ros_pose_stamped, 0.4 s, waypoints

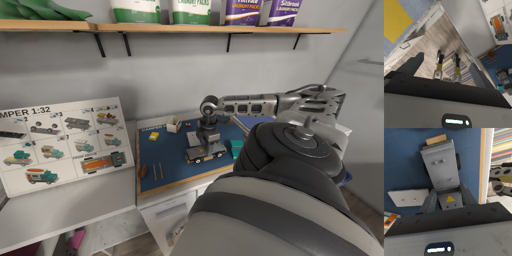R 249 -453 61, 0 0 -100, -79 62 0, 55. L 457 102 344, 0 0 -100, 0 -100 0, 110. Base. Head -58 36. Camera 86 -74 469, 43 -69 -59, -85 -53 0
right_pose: {position: {x: 0.2492, y: -0.4528, z: 0.0607}, orientation: {x: -0.438, y: 0.899, z: -0.001, w: 0.000}}
right_gripper: {position: 0.0548}
left_pose: {position: {x: 0.4569, y: 0.1024, z: 0.3443}, orientation: {x: 1.000, y: 0.001, z: 0.000, w: 0.001}}
left_gripper: {position: 0.1100}
base: {forward: 0.0000, left: 0.0000, turn_left: 0.000}
head: {pan: -1.012, tilt: 0.627}

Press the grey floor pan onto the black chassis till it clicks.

right_pose: {position: {x: 0.2486, y: -0.4531, z: 0.0445}, orientation: {x: -0.437, y: 0.900, z: -0.001, w: -0.001}}
right_gripper: {position: 0.0461}
left_pose: {position: {x: 0.4572, y: 0.1019, z: 0.3444}, orientation: {x: 1.000, y: 0.001, z: 0.000, w: 0.000}}
